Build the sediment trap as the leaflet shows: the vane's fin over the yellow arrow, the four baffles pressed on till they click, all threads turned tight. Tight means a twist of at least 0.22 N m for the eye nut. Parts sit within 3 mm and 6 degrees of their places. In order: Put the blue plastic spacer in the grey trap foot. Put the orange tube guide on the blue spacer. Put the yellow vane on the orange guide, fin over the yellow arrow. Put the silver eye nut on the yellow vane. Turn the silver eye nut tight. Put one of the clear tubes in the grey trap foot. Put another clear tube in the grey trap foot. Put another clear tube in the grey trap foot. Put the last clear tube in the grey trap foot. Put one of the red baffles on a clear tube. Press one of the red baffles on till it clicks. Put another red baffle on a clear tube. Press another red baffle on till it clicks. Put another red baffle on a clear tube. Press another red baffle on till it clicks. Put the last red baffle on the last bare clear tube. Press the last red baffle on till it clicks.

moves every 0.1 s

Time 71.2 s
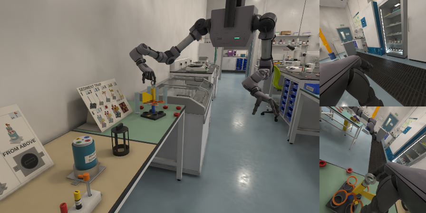C517 R477557585500600500581500441052t515501624i525592626m505544574r489540566l473538559e515516649 L650589507485589457430521568096t515512623i526395624m505394625r484394622l460398603e696537605

hold
R497499500
R494499500
R489499501
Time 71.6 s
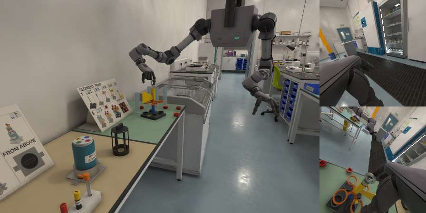C517 R476557585500600500580500441052t515501624i525592626m505544574r489540566l473538559e515516648 L650589507485589457430521568096t515512623i526395624m505394625r484394622l460398603e696537605

R486499502
R486500506
R488500510
R493500515i499495501
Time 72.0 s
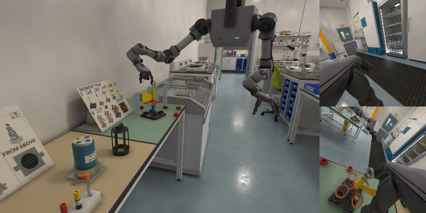C517 R471557586500600499580499441054t515501624i525596625m505544574r489540566l473538559e513514646 L650589506485589457430521568096t515512623i526395624m505394625r484394622l460398603e696537605

R499500518i499493501
R506500518i499493501
R512500514i500496500
R516501506
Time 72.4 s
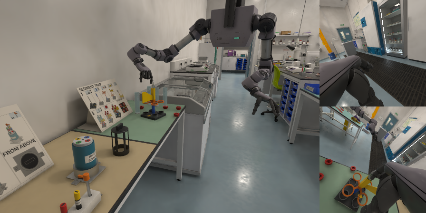C517 R472556593500600500580500440049t515501624i524587626m505544574r489540566l473538559e513512655 L650589507485589457430521568096t515512623i526395624m505394625r484394622l460398603e696537605

R517501500i500502500
R515501494i500505500
R512500489i501506500
R507500485i501507499
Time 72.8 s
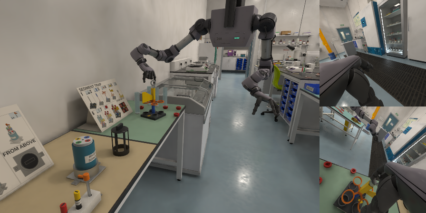C517 R478557591500600500581500441050t515501624i524587626m505544574r489540566l473538559e514514658 L650589507485589457430521568096t515512623i526395624m505394625r484394622l460398603e696537605

R502500483i501506499
R495500484500500500500i500506499
R490499487
R485499492
